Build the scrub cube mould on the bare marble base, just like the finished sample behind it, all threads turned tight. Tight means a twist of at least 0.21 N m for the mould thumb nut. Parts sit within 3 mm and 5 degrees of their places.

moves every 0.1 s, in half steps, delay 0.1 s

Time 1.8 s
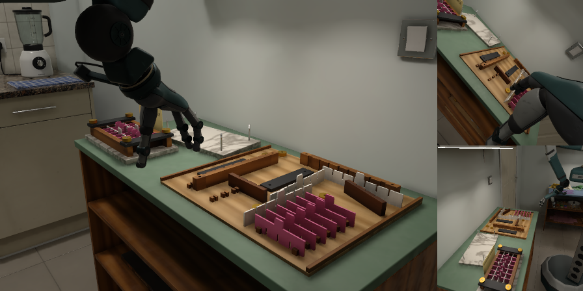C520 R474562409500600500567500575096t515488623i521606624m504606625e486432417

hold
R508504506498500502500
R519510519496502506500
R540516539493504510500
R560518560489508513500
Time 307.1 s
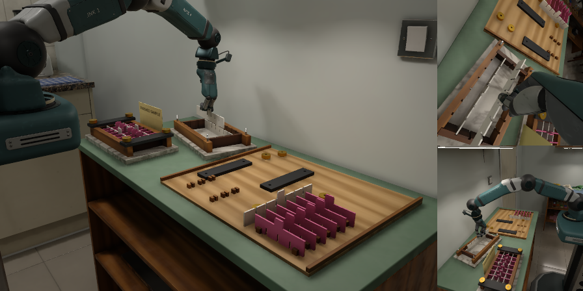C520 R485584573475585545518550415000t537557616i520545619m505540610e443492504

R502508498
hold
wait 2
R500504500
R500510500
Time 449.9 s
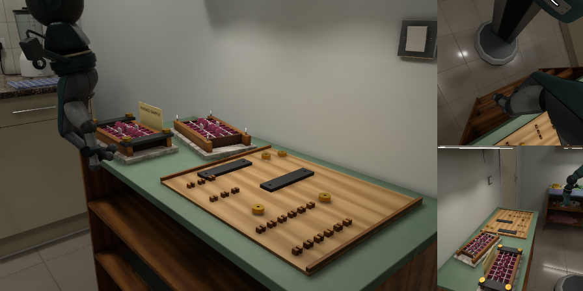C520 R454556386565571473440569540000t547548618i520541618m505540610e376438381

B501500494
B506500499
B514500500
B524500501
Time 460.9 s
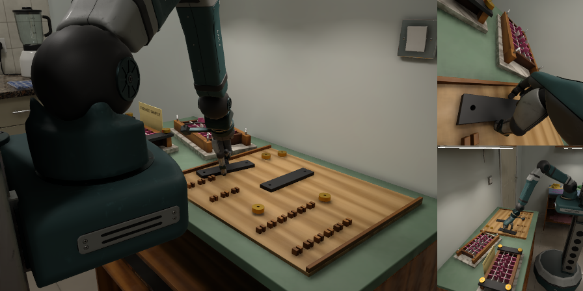C520 R501607501511599498517500599033t515513624i515581625m507543574e481478431

R504500498501514510500
R502500498502510506500
hold
Ri501500500
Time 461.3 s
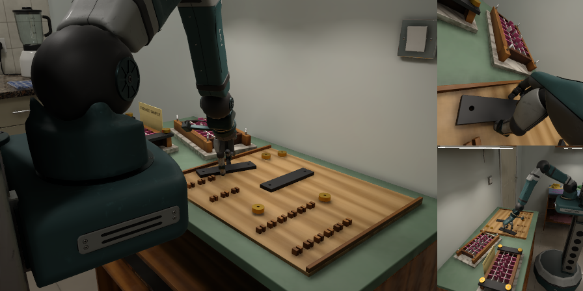C520 R501607501503600499527500596034t515513624i514580625m507543574e482478430

hold
R500500500500498498500
R500500500498488492500
R498500500497476484500
R496498500495468478500
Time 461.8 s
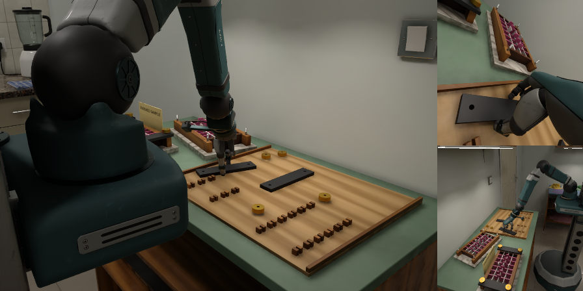C520 R502607500507600499522500598033t515513624i515580625m507543574e481478430

R494498500498464474500
R494500500500464472500
R494500498500464472500
R494500498502466470500
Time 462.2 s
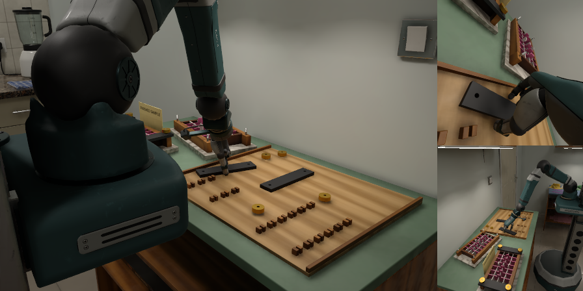C520 R501607501526596501496500600033t515513624i515580625m507543574e480477431

R494500498506466470500
R496502496508468468500
R496502496508470468500
R496502496508474470500
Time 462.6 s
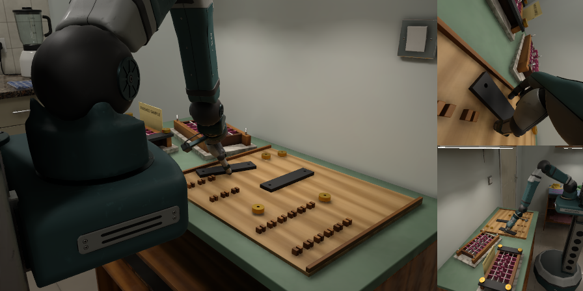C520 R501606500543589512475499597033t515513624i515580625m507543574e479478431

R496502496508478474500
R498500498505488484500
hold
hold
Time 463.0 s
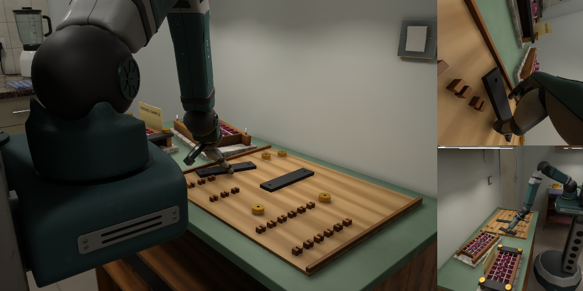C520 R501606500555580524460500592033t515513624i515580625m507543574e478479432

hold
R502504500
R502508500
hold
hold
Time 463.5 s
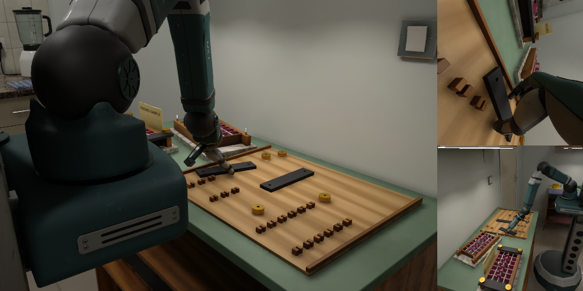C520 R501607500555580524460500592033t515513624i515580625m507543574e478480433

R502502498
hold
Rt500505500i500495500
R500502500
hold
Rt500504500i500495500
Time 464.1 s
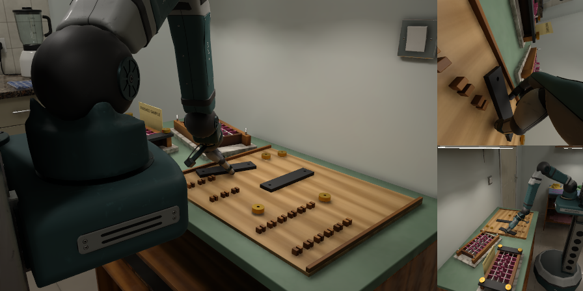C520 R501607500555580524460500592028t515517624i515577625m507543574e478480433

Ri500495500
Rt500504500i500495500
Rt501504500i501495500
Rt501504500i501495500
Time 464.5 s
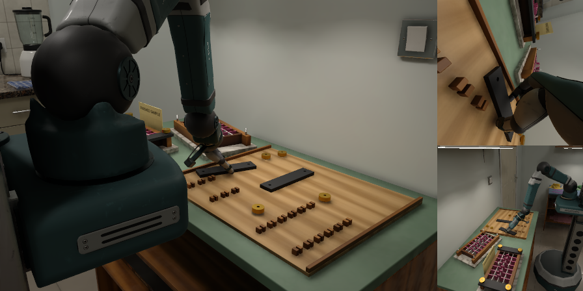C520 R501607500555580524460500592022t514520625i515573626m507543574e478480433

Rt501501500i501498500
Rt501506499i501493499m500500499
R500502500500500500500t502512497i502487497m500500497
Rt502516496i502484496
Rm500500497
Rt501516497i502484496m500500497
Rm500500497
Rm500500497
hold
R500500498t502515497m500500497
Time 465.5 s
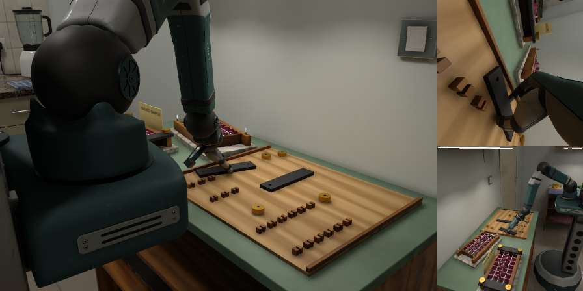C520 R501607500555580524460500592020t514522624i515572625m507543567e478480433

R500488498
R500476500t502513497i502486497m500500497
R502460502t501508499i501491499m500501498
R500452500t500507499i501493499
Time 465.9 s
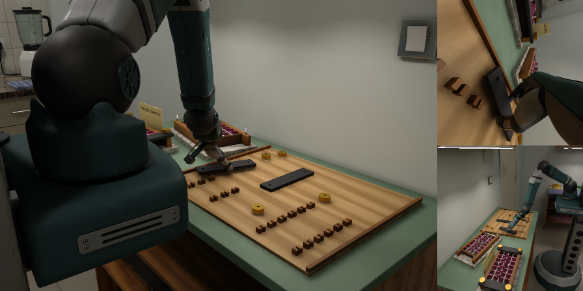C520 R501603500555580524460500592021t515522624i515572625m507544564e478477431

R500458498t500508499i501491499m500501499
R500470500t500511498i501489498m500501499
R502484500t500512497i501488497
Rt500514497i501486497
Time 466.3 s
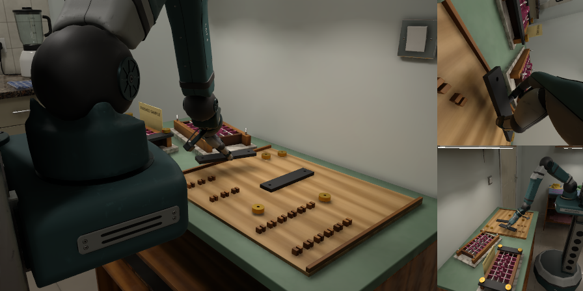C520 R501596500555580524460500592022t515521624i515571625m507545563e477471427

R500498500t501516497i502485497
Ri502485496
hold
Ri502484496
R500490500
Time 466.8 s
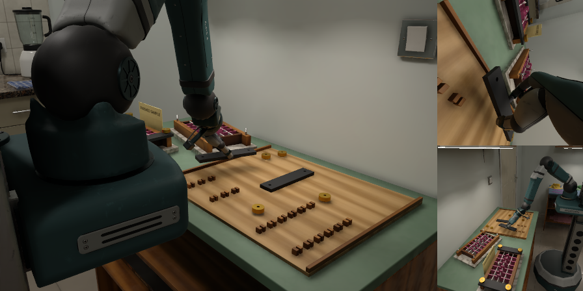C520 R501596500555580524460500592021t515521624i515571625m507545563e477471427

R500472500
R501452512
R502436532500498498500
R504442560502496498500
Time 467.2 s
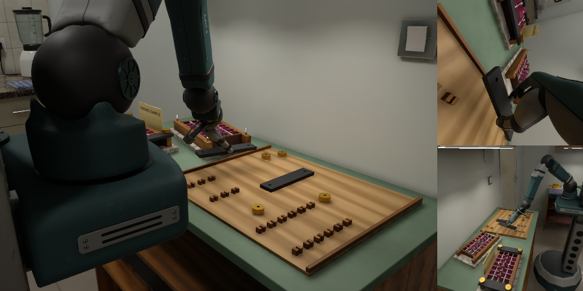C520 R501591501555580524460500592021t515521624i516571625m507545563e476468425

R504464590502494496500
R503486612502492496500
R503496620502492494500
R503502612504492494500
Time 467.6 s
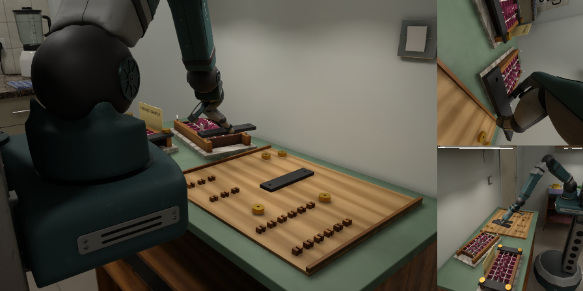C520 R502583522556578527456500590021t515521624i516571625m507545563e475473429

R502508600504494494500
R499520574502494496500
R497528542
R497526516
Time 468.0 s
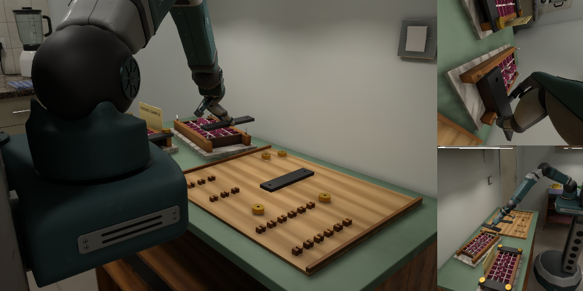C520 R503585540558576531452501588021t515521624i516571625m507545563e475485436

R498514504
hold
R498500498502500500500
hold
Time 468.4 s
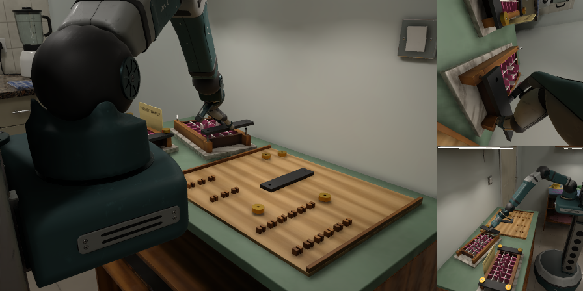C520 R503588541558576531452500588021t515521624i516571625m507545563e475487437

hold
R500500500500500502500t502517496
R500504502498502504500
R500508502498504504500
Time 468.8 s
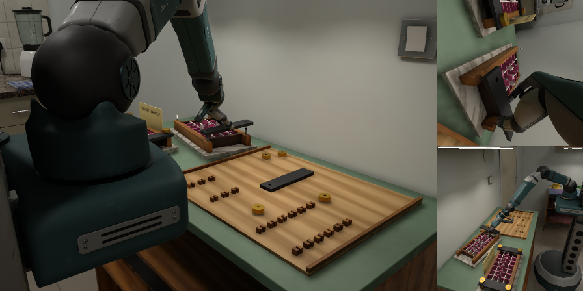C520 R503588541557576531452500588021t515521624i516571625m507545563e475487437

R500510500498502504500
R500510498
R500508498500500500500
R500510500
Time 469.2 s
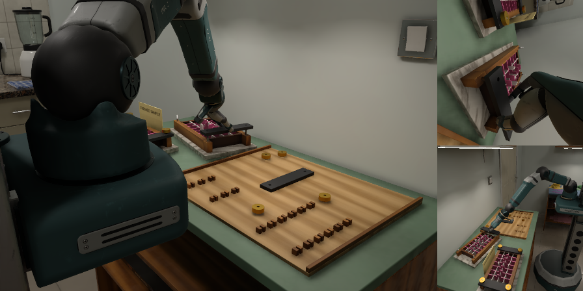C520 R503590541556577529454500589021t515522624i516571625m507545563e475488437

R500514500
R500498500
hold
hold
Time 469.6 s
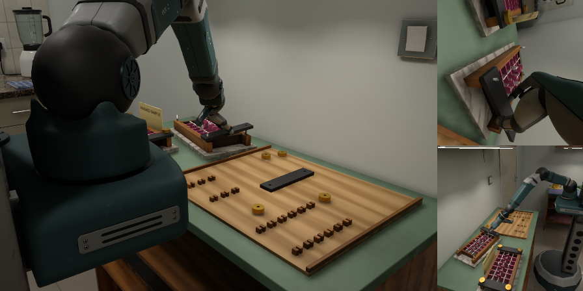C520 R503590541556577530454500589021t515522624i516571625m507545563e475488437

hold
hold
hold
R500498498
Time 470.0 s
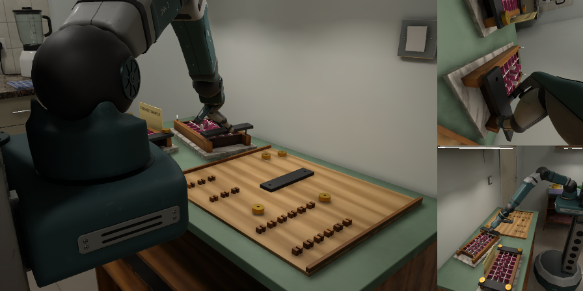C520 R503590541556577529454500589021t515522624i516571625m507545563e475488437

R502498498
hold
R500500496
R500500498
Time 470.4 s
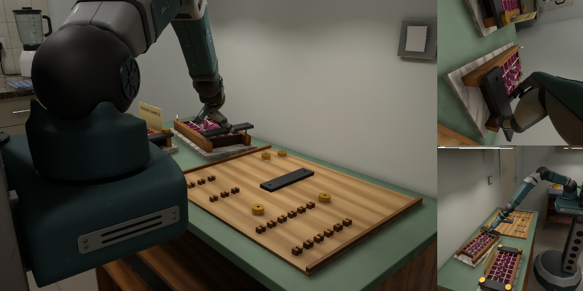C520 R503590541556577529454500589021t516522624i516571625m507545563e475488437

R500500500
R498500502
R498500502
R498498504
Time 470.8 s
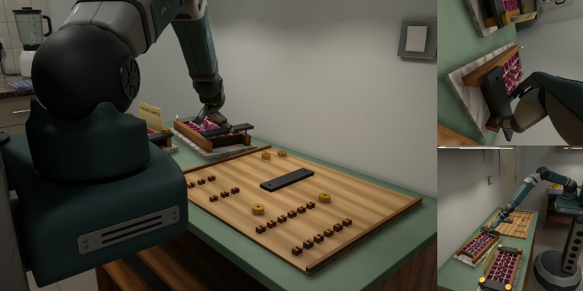C520 R503590541556577529454500589021t516522624i516571625m507545563e475488438

hold
R500500502
R502500500
R502500498
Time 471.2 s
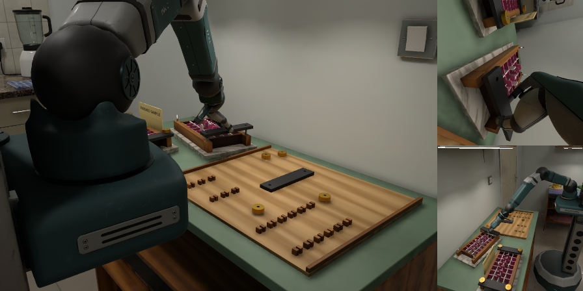C520 R503590542556577530453500589021t515522624i516571625m507545563e475489438

R502498496
R502500496
R502498496
R500500496
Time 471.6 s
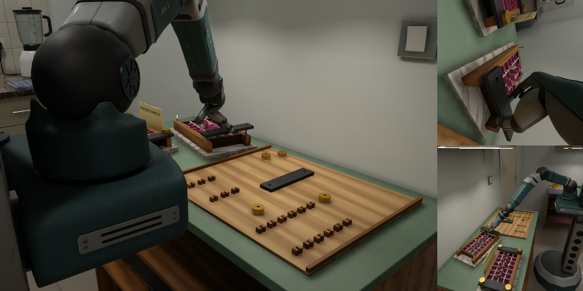C520 R503590541556577529454500589021t516522624i516571625m507545563e476488437

hold
R498500498
hold
R498498500
R498498502
R496498502
